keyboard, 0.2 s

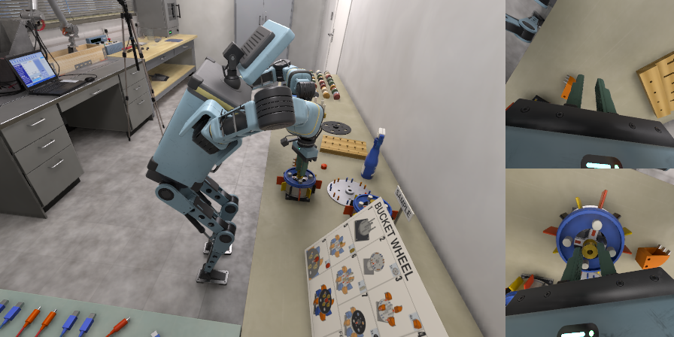R 214 591 856, -2 100 0, -36 0 93, 27. L 248 562 1144, 1 100 0, 91 0 42, 21. Base. Camera 708, 2 57 82, 100 -3 0

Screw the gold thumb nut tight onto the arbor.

R> e22 x27
